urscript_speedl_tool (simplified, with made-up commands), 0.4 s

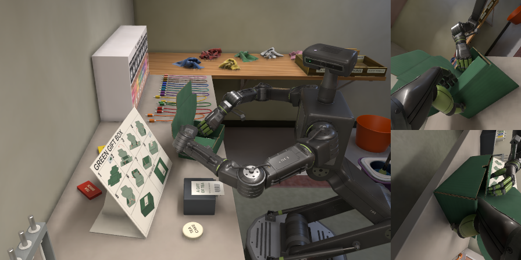R 55 783 1393, -62 72 33, -32 15 -94, 5, tips 13 38 123, 21 58 123, 4 57 123, -13 58 121, -27 63 109. L -15 727 1197, -13 83 54, -30 49 -82, 55, tips 15 -11 125, 21 -84 126, 4 -80 125, -13 -80 122, -28 -82 109. Base. Camera 804, 1 49 87, 100 -2 0

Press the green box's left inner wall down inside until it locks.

right: speedl(in_tool([0.000, 0.000, 0.000, 0.00, 0.00, 0.00]), a=5)
right: rq_move(255)
right: set_thumb([0.000, 0.000, 0.000])
right: set_index([0.000, 0.000, 0.000])
right: set_middle([0.000, 0.000, 0.000])
right: set_ring([0.000, -0.004, 0.000])
right: set_little([0.000, 0.000, 0.000])
left: speedl(in_tool([0.020, 0.026, 0.025, -0.11, -0.08, 0.00]), a=5)
left: rq_move(131)
left: set_thumb([0.000, -0.009, 0.000])
left: set_index([0.000, 0.008, -0.002])
left: set_middle([0.000, 0.000, 0.000])
left: set_ring([0.000, 0.000, 0.000])
left: set_little([0.000, 0.000, 0.000])
set_base([0.000, 0.000, 0.000])
